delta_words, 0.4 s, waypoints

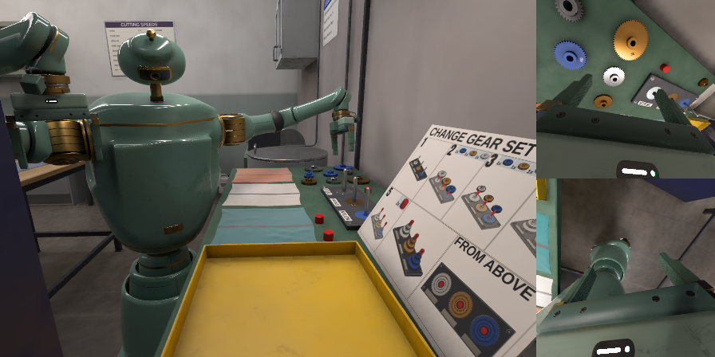R -401 102 556, 0 100 0, -81 0 -58, 110. L 295 195 1141, 4 96 -29, 28 -29 -91, 110. Base. Camera 322, 0 26 97, 100 1 0

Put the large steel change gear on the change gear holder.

R right 0 L left 51 up 17 away 143 tipaway 13 ccw 15 B500500500
